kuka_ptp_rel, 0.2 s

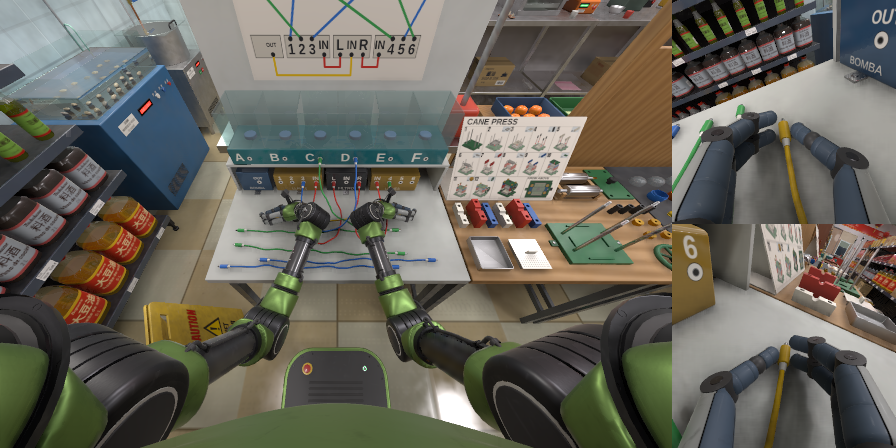R joints -16 13 91 -48 -67 142, 629 -278 836, 18 -92 -34, -87 -31 38, 11, tips 0 -14 144, 12 14 146, -12 14 146. L joints -19 14 89 -52 -72 147, 614 257 837, 11 93 -34, 89 -24 -38, 15, tips 0 16 145, 12 -16 147, -12 -16 147. Torso joints 508. Base. Head 0 55. Camera 105 0 1503, 57 0 -82, 0 -100 0

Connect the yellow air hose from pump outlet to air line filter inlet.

R: PTP_REL {A1 0.04, A2 0.11, A3 -0.33, A4 -0.01, A5 0.13, A6 0.11}
R: GRIP(20.3)
R: SET_thumb({thumb_x 0.0, thumb_y -0.9, thumb_z 0.7})
L: PTP_REL {A1 0.01, A2 0.21, A3 -0.41, A4 -0.02, A5 0.08, A6 0.10}
L: GRIP(17.2)
